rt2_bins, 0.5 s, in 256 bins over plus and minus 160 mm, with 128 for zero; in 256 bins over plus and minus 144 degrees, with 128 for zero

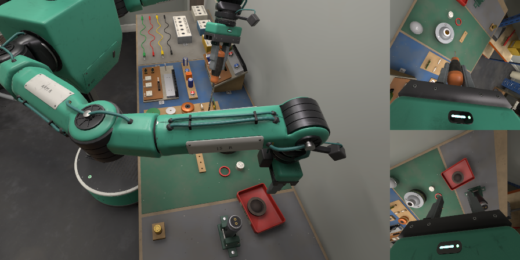R 808 -287 1001, 0 2 -100, 32 -95 -2, 60. L 590 12 1074, 0 -44 -90, -59 -72 36, 29. Base. Camera 709 -579 1497, -19 59 -78, 95 32 0

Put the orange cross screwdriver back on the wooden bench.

0 67 171 186 139 123 147 115 107 100 107 121 146 151 255 128 128 128
